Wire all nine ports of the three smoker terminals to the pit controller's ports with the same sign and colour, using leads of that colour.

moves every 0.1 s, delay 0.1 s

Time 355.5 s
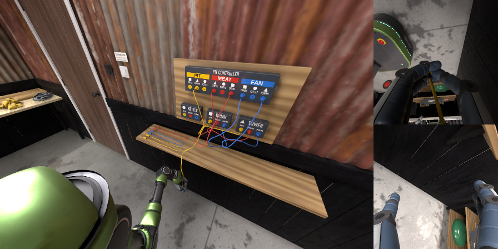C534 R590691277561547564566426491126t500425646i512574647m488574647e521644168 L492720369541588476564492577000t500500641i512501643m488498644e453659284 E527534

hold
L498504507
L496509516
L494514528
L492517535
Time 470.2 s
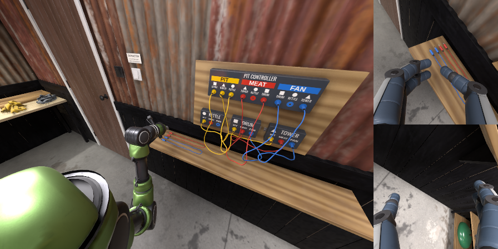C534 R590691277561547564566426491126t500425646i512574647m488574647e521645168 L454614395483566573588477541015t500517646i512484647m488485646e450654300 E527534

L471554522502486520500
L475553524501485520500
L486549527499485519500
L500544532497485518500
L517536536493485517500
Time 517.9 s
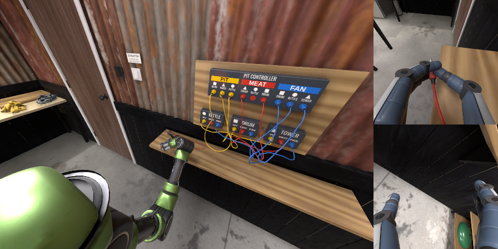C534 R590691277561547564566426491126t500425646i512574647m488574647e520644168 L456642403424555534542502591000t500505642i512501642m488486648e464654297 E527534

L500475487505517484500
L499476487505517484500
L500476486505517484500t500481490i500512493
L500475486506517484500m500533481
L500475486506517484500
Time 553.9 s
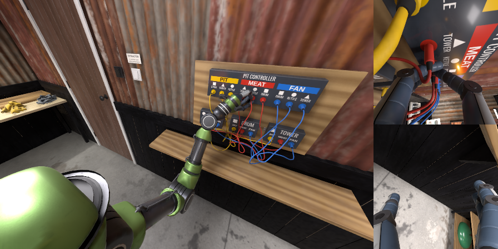C534 R590691277561547564567426491126t500425646i512574647m488574647e520645168 L571555388588499548509402482000t500505642i512504642m488487648e488636317 E527534

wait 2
Lt500474483i500514491m500532483
L496502500t500483490i500506496m500523489
L495502499t500502500i500488503m500505496
L494501498t500517503i500475505m500492499
L486501491t500519504i500474505m500490499
L478499483t500517503i500476503m500488500
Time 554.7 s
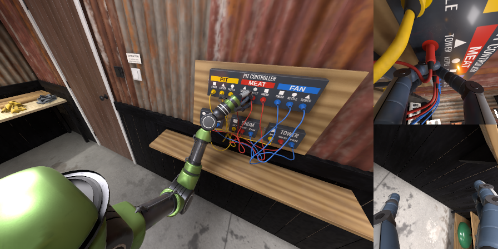C534 R590691277561547564567426491126t500425646i512574647m488574647e520644167 L570555388587500549510402482011t500514644i512489645m488484646e487637315 E527534

L471499472500500502500t500507501i500484501m500494500
L470497463501499504500t500501500i500489500m500498500
L477494460503496510500i500497499m500501500
L485491463505494516500i500505500
L479490477506491520500i500507500
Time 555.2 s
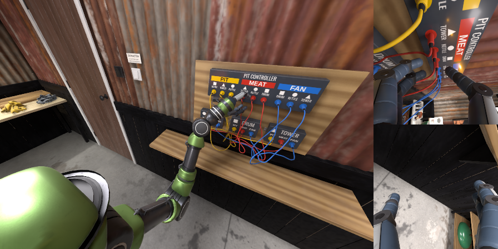C534 R590691277561547564566426491126t500425646i512574647m488574647e521644168 L560555375586505551517404480035t500525646i512469647m488477646e484641311 E527534

L464490492505490521500i500506500
L448491506504489520500i500504500
L438490514503489519500
L434491518503489519500
L433491520503489519500
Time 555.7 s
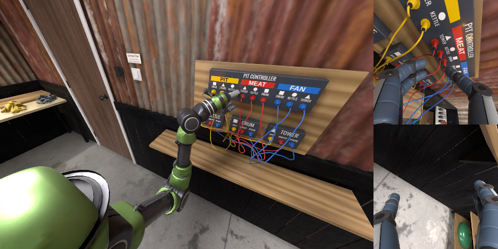C534 R590691277561547564567426491126t500425646i512574647m488574647e520644168 L542551375573524564547415479031t500525646i512477647m488477646e480634323 E527534

L433491520503489519500
L434491519503489519500
L434491519503488519500
L434492519503488519500
L435496519503488520500
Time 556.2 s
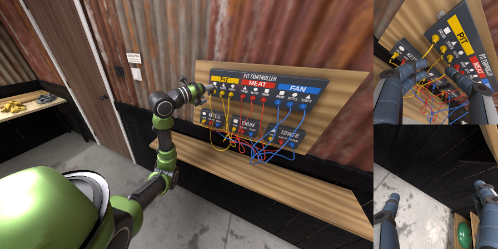C534 R590691277561547564566426491126t500425646i512574647m488574647e520644167 L513548384552539576572432485031t500525646i512477647m488477646e467623337 E527534

L436501518503489521500
L441512515502489522500
L446522512502490522500
L452534509502490522500
L456541507502490522500
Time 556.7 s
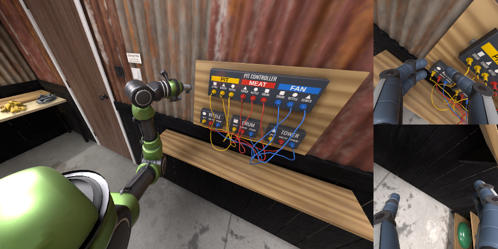C534 R590691276561547564566426491126t500425646i512574647m488574647e521644167 L486553391526547584591459496031t500525646i512477647m488477646e455620341 E527534

L458546505502490523500
L459547505501491523500
L461546504501491522500
L464543504501492520500
L471535503501493516500
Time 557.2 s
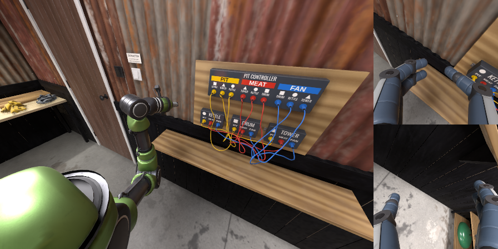C534 R590691277561547564566426491126t500425646i512574647m488574647e521644167 L469570394500549587599487507031t500525646i512477647m488477646e451630333 E527534

L478526502501494512500
L487515501500496508500
L494507500500498504500
L499501499
hold
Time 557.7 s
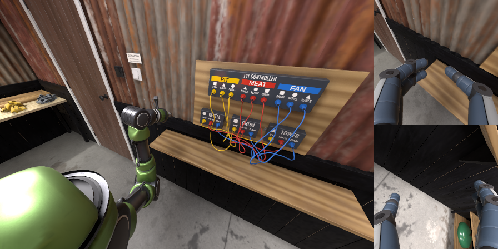C534 R590691277561547564566426491126t500425646i512574647m488574647e521644168 L460581396485547587599505514031t500525646i512477647m488477646e451638325 E527534

hold
hold
hold
hold
hold
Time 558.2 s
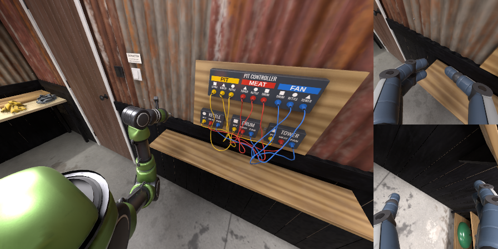C534 R590691277561547564566426491126t500425646i512574647m488574647e521644168 L460581396485547587599505514031t500525646i512477647m488477646e451638325 E527534

hold
hold
hold
hold
hold
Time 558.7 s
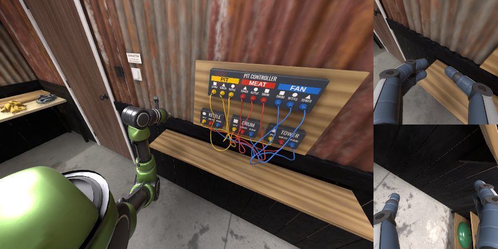C534 R590691277561547564566426491126t500425646i512574647m488574647e521644168 L460581396485547587599505514031t500525646i512477647m488477646e451638325 E527534

done
